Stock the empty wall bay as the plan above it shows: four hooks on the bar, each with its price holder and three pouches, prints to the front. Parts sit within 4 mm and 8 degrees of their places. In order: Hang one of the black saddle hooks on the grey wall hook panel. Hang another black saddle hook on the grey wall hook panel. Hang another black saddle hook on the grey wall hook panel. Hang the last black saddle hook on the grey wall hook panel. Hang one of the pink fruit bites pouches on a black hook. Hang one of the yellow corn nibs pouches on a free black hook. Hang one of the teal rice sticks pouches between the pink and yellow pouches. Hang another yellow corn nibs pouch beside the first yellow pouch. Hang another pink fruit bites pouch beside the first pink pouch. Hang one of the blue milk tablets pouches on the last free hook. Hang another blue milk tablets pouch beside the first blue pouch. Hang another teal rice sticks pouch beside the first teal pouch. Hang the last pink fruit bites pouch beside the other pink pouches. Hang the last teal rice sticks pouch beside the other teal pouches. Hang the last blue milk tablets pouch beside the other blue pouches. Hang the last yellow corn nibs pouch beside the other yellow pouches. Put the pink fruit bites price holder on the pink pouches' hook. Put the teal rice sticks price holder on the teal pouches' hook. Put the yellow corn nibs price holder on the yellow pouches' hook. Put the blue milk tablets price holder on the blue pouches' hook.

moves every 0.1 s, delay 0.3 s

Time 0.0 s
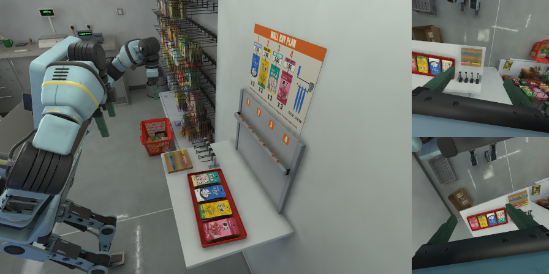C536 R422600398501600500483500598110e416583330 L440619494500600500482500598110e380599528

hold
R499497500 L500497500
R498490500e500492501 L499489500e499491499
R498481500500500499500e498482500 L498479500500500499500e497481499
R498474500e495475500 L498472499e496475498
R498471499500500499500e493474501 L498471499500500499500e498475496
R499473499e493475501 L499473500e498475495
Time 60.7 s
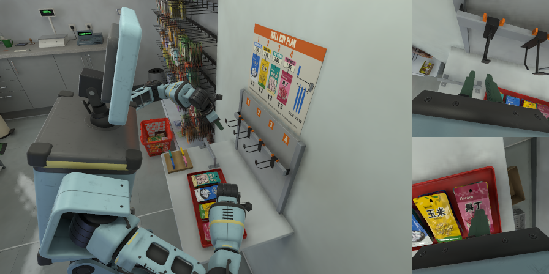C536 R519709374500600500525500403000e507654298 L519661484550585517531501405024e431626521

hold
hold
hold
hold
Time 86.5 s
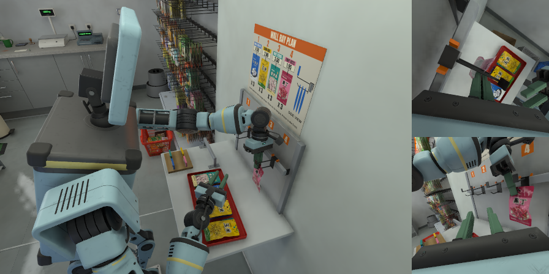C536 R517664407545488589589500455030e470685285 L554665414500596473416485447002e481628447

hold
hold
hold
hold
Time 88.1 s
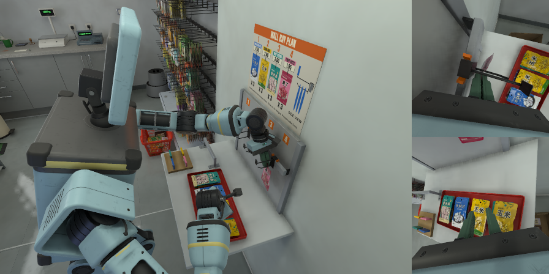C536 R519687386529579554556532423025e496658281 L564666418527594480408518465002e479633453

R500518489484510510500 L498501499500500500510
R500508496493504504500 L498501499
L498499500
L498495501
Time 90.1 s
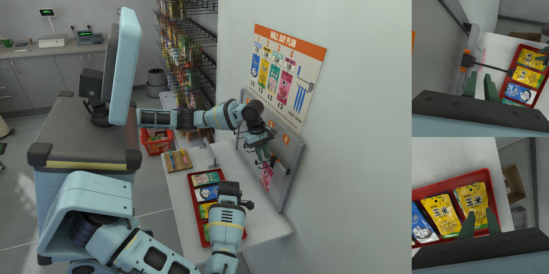C536 R519706373499600502519503402025e504659297 L560657419528594480408521466017e479633457

R501509496508501501500
R501504498
hold
hold
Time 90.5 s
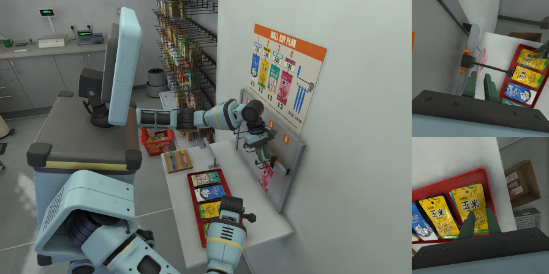C536 R520712371497598518518518403025e498661288 L560657419528594480408521467017e479633457

R500501500
R500503500
R500504500
R500505500
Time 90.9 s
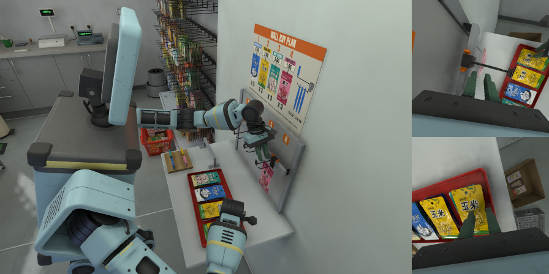C536 R520712371496598520518521404025e497662286 L560657419528594480408521466017e479633457

R500505500
R500505501
R500504501
R500504500
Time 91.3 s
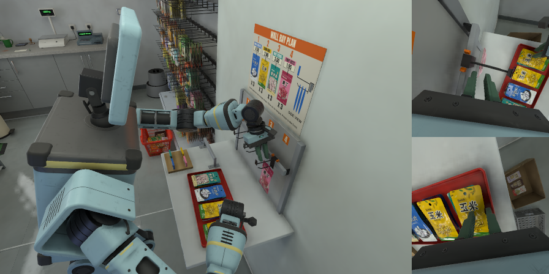C536 R520714371496598520517520404025e497662286 L560657419528594480408521466017e479633457

R500504500
R500505500
hold
hold
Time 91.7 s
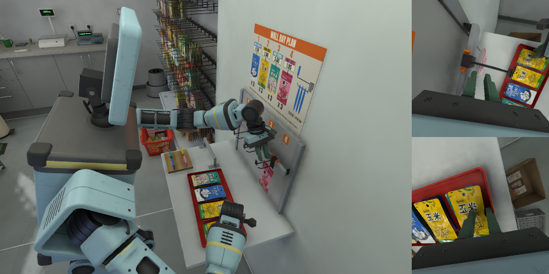C536 R520716371496598520518521404025e496663287 L560657419528594480408521466017e479633457

R499500501500499500488
R499500503
R499499505500500500488
R499498505
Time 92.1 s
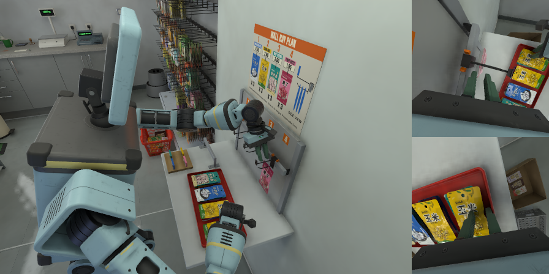C536 R520717371496598520518521404025e496663287 L560657419528594480408521466017e479633457

R499498505500500500495
R500498504
R500499503
hold
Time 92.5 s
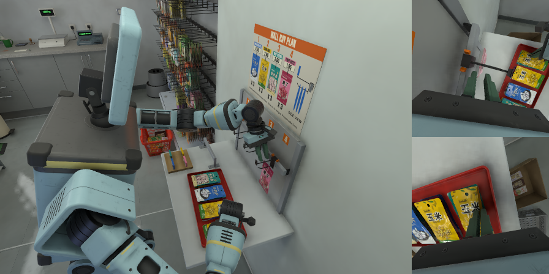C536 R519716373496598520518521404002e497664288 L560657419528594480408521466017e479633457

hold
hold
hold
hold
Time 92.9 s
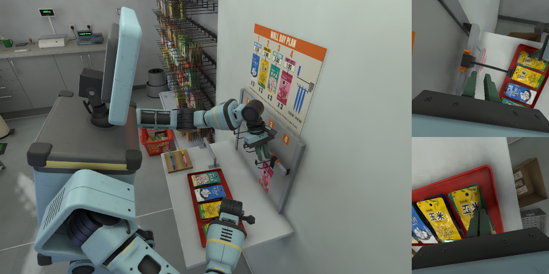C536 R519716374496598520518521404001e497664289 L560657419528594480408521466017e479633457

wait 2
R500493500
R500485500
R500475501501500499500
R500469501503499498500
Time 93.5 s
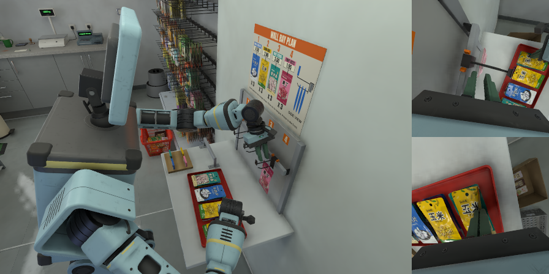C536 R519716374496598520518521404001e497664289 L560657419528594480408521466017e479633457

R501468503510496493500
R502470506516493488500 L500499500
R502473510520491484500 L497493499
R502474513523489481500 L493484499e501492505
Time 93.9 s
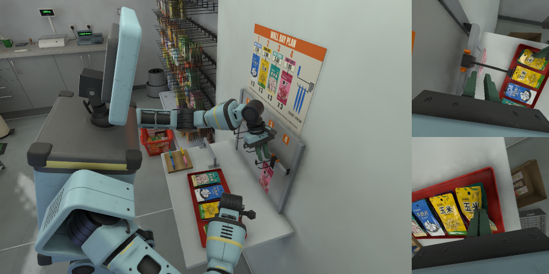C536 R519706374498597522519522404001e499661288 L560657419528594480408521466017e479633457

R501475516523489478500 L488475499
R500475518523490477500 L482469499500502499500
R498475521522490476500 L473473499500507496500
R498475524521491475500 L465481501500511493500
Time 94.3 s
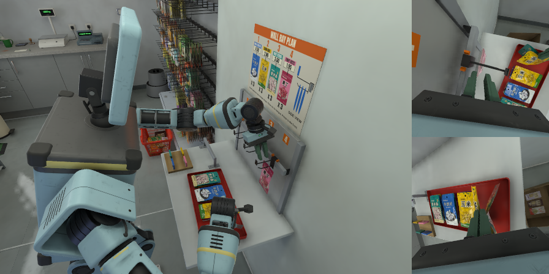C536 R520694378513586549538542417001e493658277 L559654419528594480408521466017e479632458

R496476527519492474500 L458492506499514491500e485525536
R495477530519494473500 L454499510499516490533e479522546
R494477534518495472500 L452505513500516490500e475522547
R492478537517496472500 L453508515500515491500e473525541
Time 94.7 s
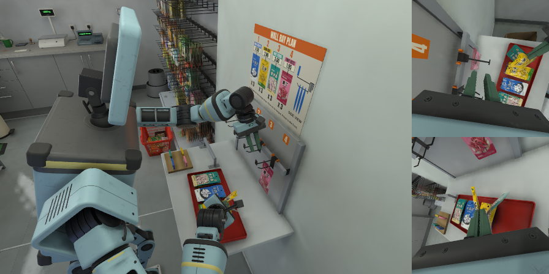C536 R520683387530557576565547440001e485659270 L548643418532592478407527475017e477634466

R491478540516498472500 L455510518500513492500e470526537
R491481540513500474500 L459511519500512492500
R492485533509500480500 L467510516500509494500
R494491523506500487500 L478508512500506496500
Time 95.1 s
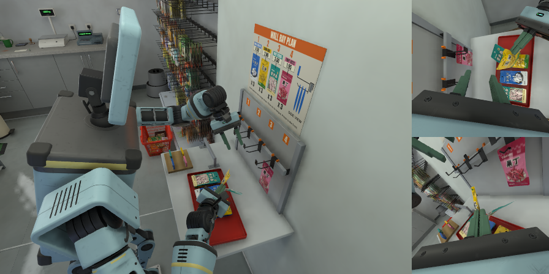C536 R517674399538525589583533455001e478674277 L531643423540587470408540493042e467644485

R498496511503501493500 L490504505
L497502501500501500500
R500499499501500500500
hold
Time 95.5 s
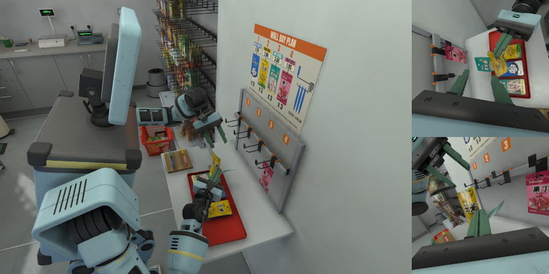C536 R514666415541494591591509460001e471688292 L514647430545582464414550507050e455652496

hold
hold
hold
hold
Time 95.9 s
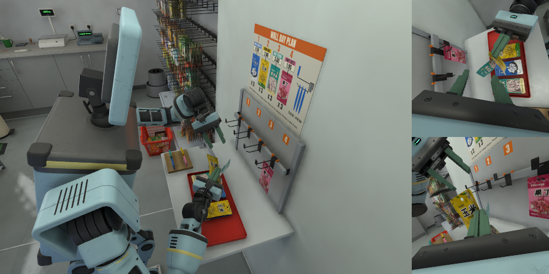C536 R514666416541492591591508459001e470690294 L513648430545582464414550508050e454653497

hold
hold
hold
hold
